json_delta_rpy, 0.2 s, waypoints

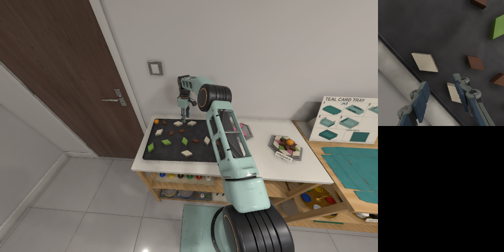R 675 206 79, 0 -1 -100, -91 41 0, 47. Base. Camera -1 140 714, 68 4 -73, 6 -100 0

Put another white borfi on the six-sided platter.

{"arm": {"position": {"x": -2.5, "y": 40.9, "z": -5.0}, "rotation": {"roll": 0.1, "pitch": -0.6, "yaw": 0.5}}, "base": {"forward": 0.0, "left": 0.1, "turn_left": 0.0}}
